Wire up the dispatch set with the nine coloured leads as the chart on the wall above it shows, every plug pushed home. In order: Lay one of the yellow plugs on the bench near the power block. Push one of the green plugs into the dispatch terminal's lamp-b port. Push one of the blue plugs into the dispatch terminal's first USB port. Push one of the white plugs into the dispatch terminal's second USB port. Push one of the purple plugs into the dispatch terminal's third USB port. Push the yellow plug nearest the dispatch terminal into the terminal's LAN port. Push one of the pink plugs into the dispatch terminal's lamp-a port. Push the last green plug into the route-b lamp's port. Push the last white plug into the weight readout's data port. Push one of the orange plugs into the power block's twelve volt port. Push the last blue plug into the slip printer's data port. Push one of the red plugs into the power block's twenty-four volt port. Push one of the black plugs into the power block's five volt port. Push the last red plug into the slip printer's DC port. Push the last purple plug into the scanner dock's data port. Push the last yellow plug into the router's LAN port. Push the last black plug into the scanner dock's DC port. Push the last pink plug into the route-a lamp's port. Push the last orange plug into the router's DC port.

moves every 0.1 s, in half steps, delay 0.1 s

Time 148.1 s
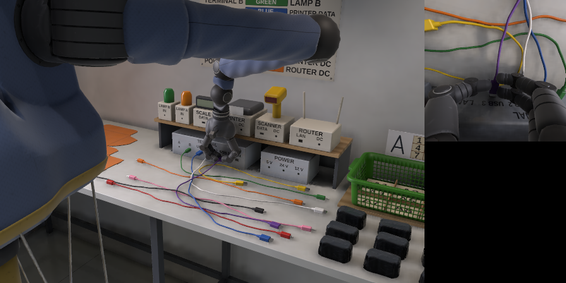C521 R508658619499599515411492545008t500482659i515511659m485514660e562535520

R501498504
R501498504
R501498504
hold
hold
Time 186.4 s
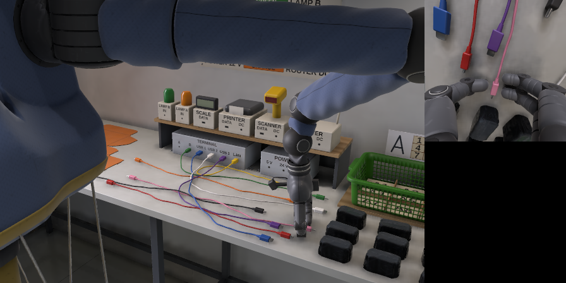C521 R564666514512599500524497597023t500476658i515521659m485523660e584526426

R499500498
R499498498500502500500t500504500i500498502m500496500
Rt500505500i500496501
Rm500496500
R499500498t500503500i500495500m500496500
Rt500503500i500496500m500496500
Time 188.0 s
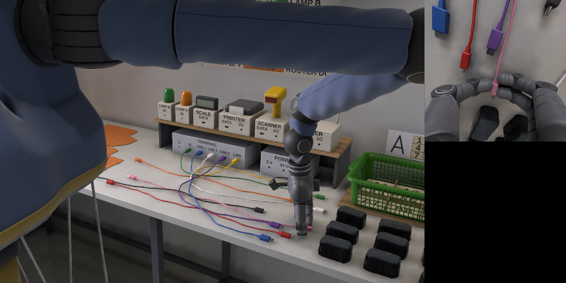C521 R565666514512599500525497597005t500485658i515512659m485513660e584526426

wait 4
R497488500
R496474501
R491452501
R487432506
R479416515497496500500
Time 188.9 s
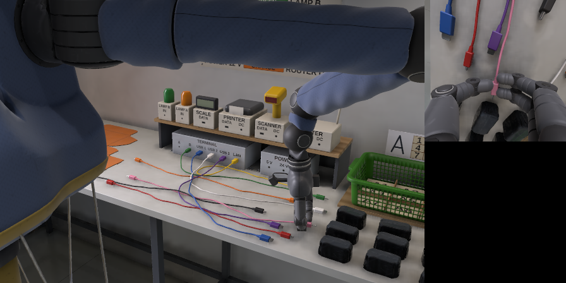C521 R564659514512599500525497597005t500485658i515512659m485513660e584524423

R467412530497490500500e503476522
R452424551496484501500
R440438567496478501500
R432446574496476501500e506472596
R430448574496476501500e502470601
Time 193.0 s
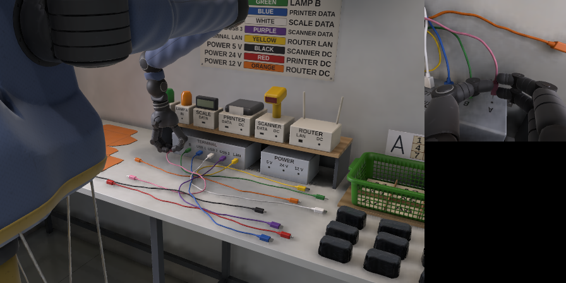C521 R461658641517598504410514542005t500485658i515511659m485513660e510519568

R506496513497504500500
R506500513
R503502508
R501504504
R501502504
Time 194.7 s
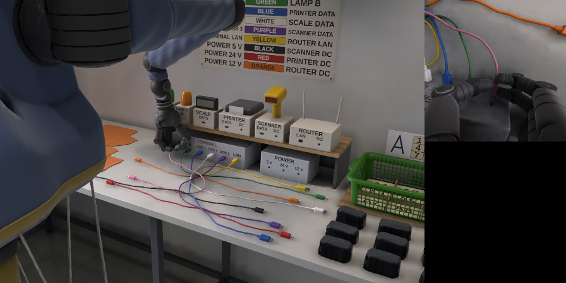C521 R464659646517598503411514543004t500485658i515511659m485513660e508521569

R506498508
R506498513
R508496514
R508498511
R506498508
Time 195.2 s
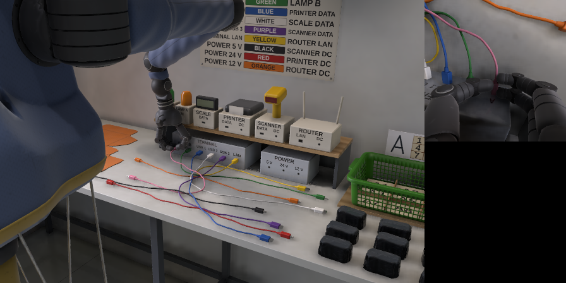C521 R465659647517598503411514543005t500485658i515511659m485513660e507521570

R505498507
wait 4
R502498503
R500498500i500490495
R499498498t500509495i500494497m500492496
Rt500501498i500501500m500500499
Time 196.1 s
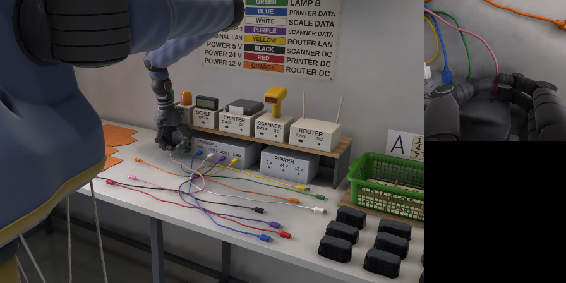C521 R465659647517598503411514543005t500485658i515511659m485513660e508521570

Rt500496500i500506501m500505500
Rt500495500i500507501m500505500
Ri500507501m500505500
Ri500503500m500502500
hold
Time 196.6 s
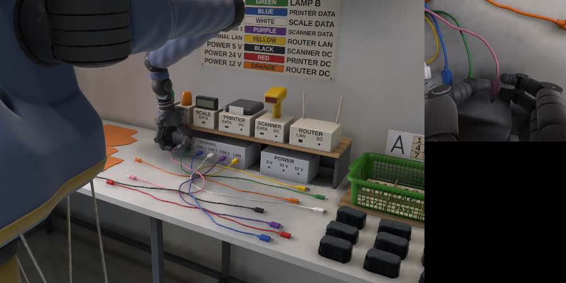C521 R465659647517598503411514543016t500480658i515519660m485519660e508521570

Ri500499500
R494496495
R491496491
R492498489
R492498489e497498502
hold
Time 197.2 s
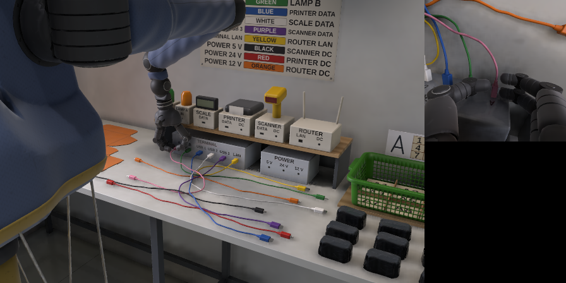C521 R464659645517598503411514543016t500480658i515518660m485519660e508521569

hold
hold
Rt500505500i500495500m500495500
hold
Ri500495500m500495500
Rt500503500i500495500m500495500
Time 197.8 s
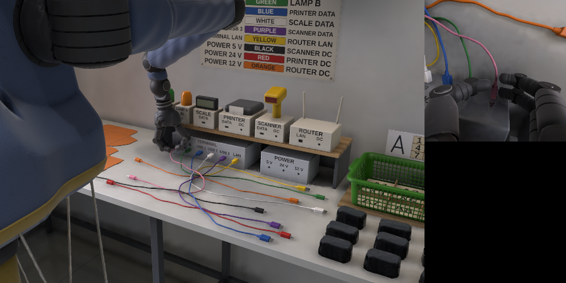C521 R464659645517598503411514543008t500484658i515514660m485515660e508520570

Rt500498500i500495500m500501500
Rt500498500i500495500m500501500
Ri500495500
Ri500495500
Ri500494500
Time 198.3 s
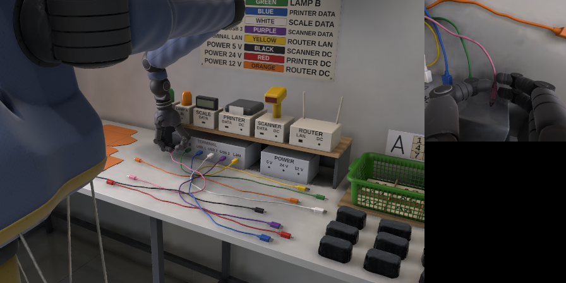C521 R464658645517598503411514543007t500483658i515509661m485515660e508520570

Rt500501500i500499499m500499500
Rt500507498i500496497m500495498
Rt500512494i500492494m500491495
Rt500512493i500490494m500490495
Rt500513493i500489494m500489495
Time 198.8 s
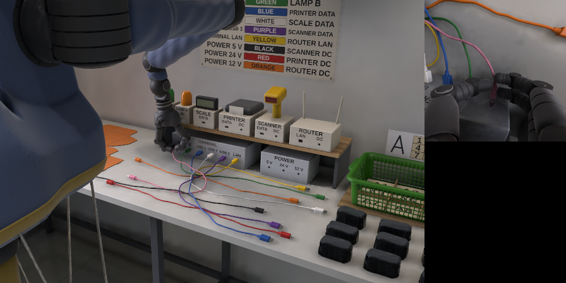C521 R464659645517598503411514543002t500485658i515506660m485513659e508520570

Rt500513492i500489494m500489495
hold
Rt500514492
Rm500489495
hold
R498498501i500489494
R503498508m500488494
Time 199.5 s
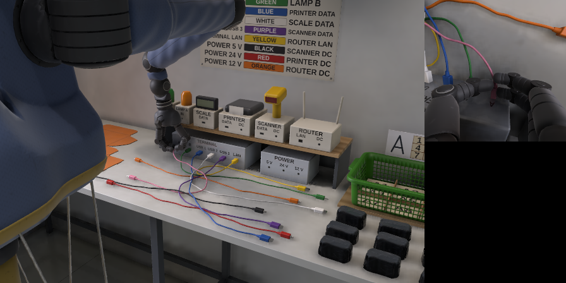C521 R464658645517598503411514544001t500486659i515505660m485513660e508520570

R505498511
R506498513i500489493
R508498514
hold
hold
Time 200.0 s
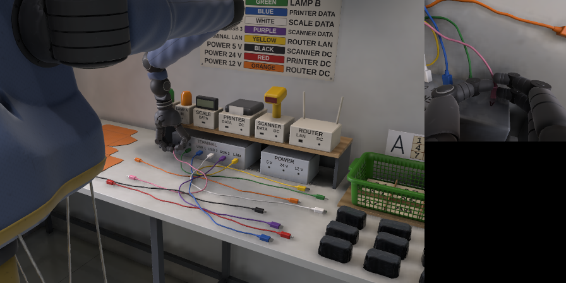C521 R464658645517598503411514543001t500486659i515505660m485513660e507521570

R506498513
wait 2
R502498506
R500498500
R500498500t500509494i500496496m500493496
Rt500500498i500507499m500501499
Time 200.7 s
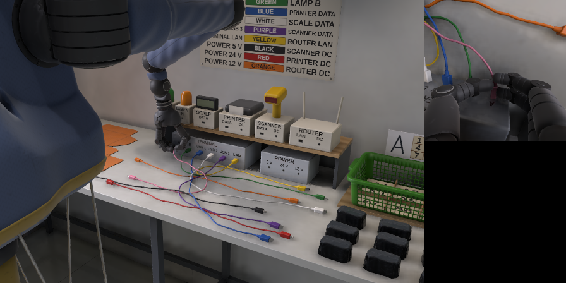C521 R464659645517598503411514544001t500486659i515505660m485513660e508521570

Rt500493500i500515500m500507500
R498496501t500492500i500514500m500508500
Rt500492501i500513501m500507501
Rt500497501i500505501m500503501
Ri500501500
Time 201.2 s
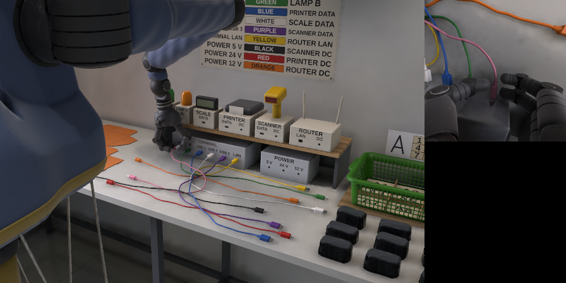C521 R464659646517598503411514543022t500477658i515522660m485520660e508520570

R498494497t500501500
R493480490
R487466482i500499500
R476462466
R471466455
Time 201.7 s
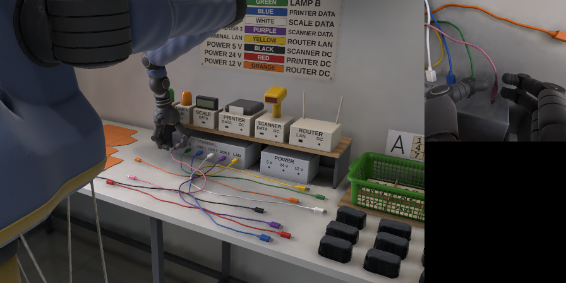C521 R462654643517598503411514543021t500478659i515521660m485521660e510517568

R476476458
R483484473e502492499
R488492486e497496502
R491494494e494500502
hold
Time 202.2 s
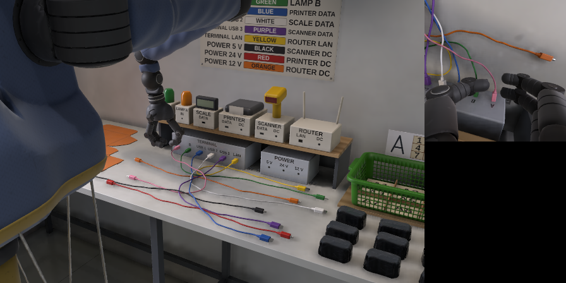C521 R458649635517598503411514543021t500478659i515521660m485521660e511514567

R498498497
hold
hold
hold
hold
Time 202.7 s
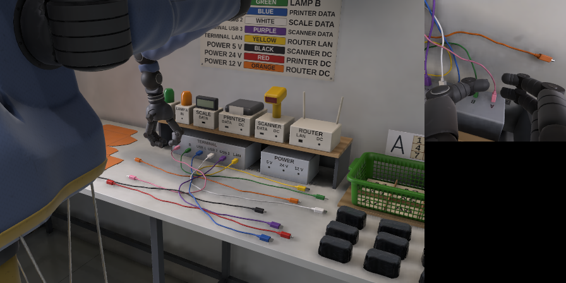C521 R457650635517598503411514543021t500478659i515521660m485521660e512514567

R492494479500502500500
R491492455500504500500t500498500i500502500m500502500
R515492438501512502500
R551494430501520502500e568498457
R581496431501526502500e584500446
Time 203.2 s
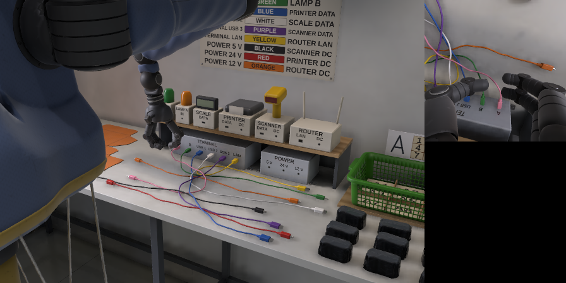C521 R462648623517599502415513551024t500476659i515522660m485523660e521513561

R593496437501528502500e590506437
R596496442502528503500e588502431
R595502440501528502500e583506430
R595496443501528502500e581500424
R593496444501528502500e577502422
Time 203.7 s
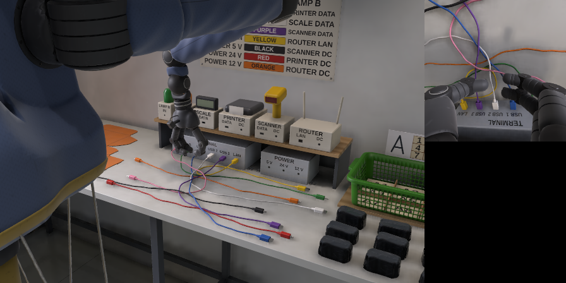C521 R487648607515599501431510571025t500476659i515523660m485523660e544512543

R595500440501530502500e577504414
R596492445503530500500e573500412
R596496442503528500500e567504411
R595496443503528500500e563504409
R593498442503528500500e558506408
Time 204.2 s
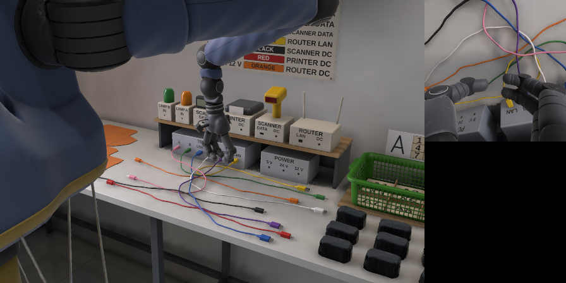C521 R514648592513599500452506588025t500476659i515523660m485523660e564513518

R593498442503528500500e554504406
R595498443503528500500e546504409
R595496443503528500500e544506406
R593496442503528500500e539508406
R595494443504528499500e535506404
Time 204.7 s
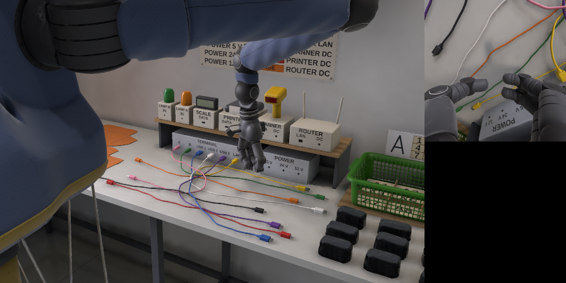C521 R540648576511599500477503597025t500476659i515523660m485523660e576513493

R595498440503528498500e530510408
R593498442503526498500e526508408
R596494445503528498500e520506417
R595496443502528499500e517510420
R594500446503528498500e515512424
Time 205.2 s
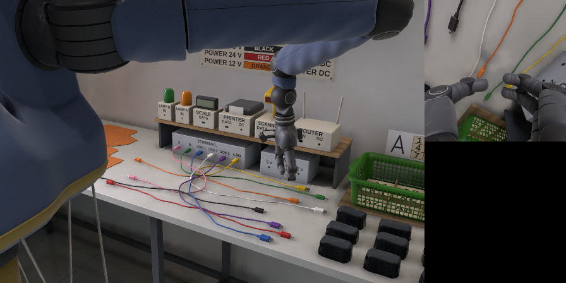C521 R567648561512599500503500600025t500476659i515523660m485523660e583514468

R590512454503526498500e509514440
R573530475503518498500e505518472
R552544498502512499500e501528502
R530536511e498518518
R511530509
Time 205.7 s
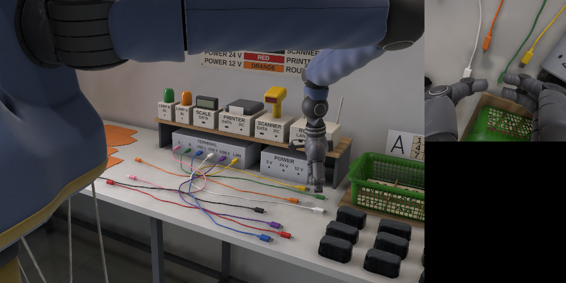C521 R585657556511599500518498598025t500476659i515523660m485523660e584519462

R503512508
R498504501
hold
hold
hold
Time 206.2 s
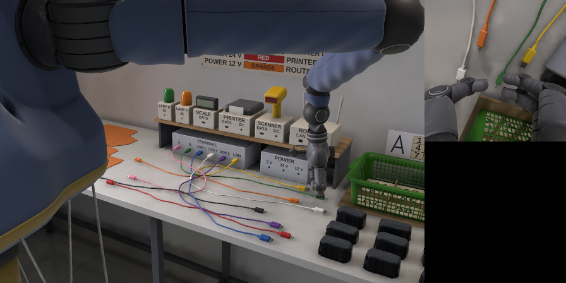C521 R586659557512599500518498598025t500476659i515523660m485523660e584520463

R498500504500506500500
R496502508500512500500
R497504510500516500500
R497504510499516498500
R497504510500516497500
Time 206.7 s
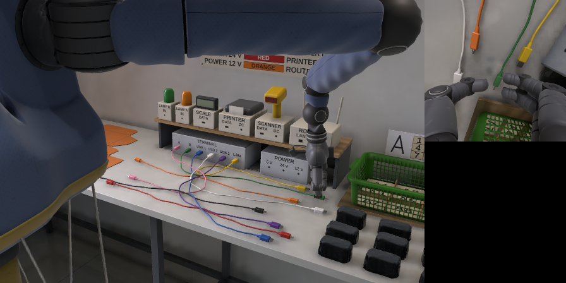C521 R586661559512599498528498596025t500476659i515523660m485523660e584521466

R497504510502516499500
R497510507500514500500
R496516505500510500500
R497518502
R497516500e498510511
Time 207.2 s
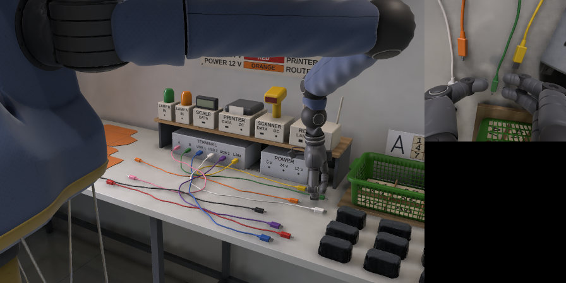C521 R586665561512599497539498592025t500476659i515523660m485523660e583524470

R499510498e498504511
R497504500
hold
Ri500501502
hold
R498502497
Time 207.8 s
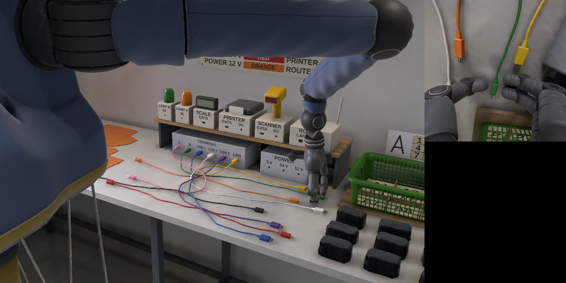C521 R586666561512599498539497592024t500476658i515522659m485523660e583524471

Ri500502503
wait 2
R498500497i500502504
R499500496t500504501i500498503m500495500
R499500496t500505500i500496501
Rt500505500i500495501m500495500
Rt500504500i500495501m500495500
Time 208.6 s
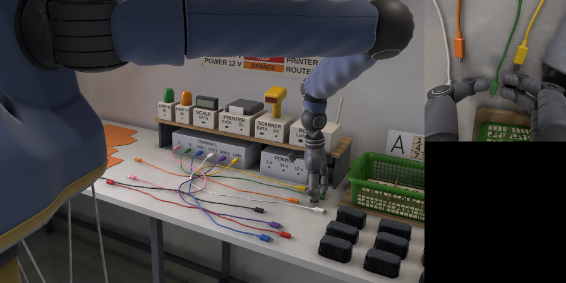C521 R586666561512599498539497592016t500480659i515519659m485518660e583524470

Rt500503500i500496501m500495500
Rt500503500i500496501m500495500
Rt500503500i500496501m500494500
Rt500499500i500496501m500494500
Rt500502498i500499500m500498498
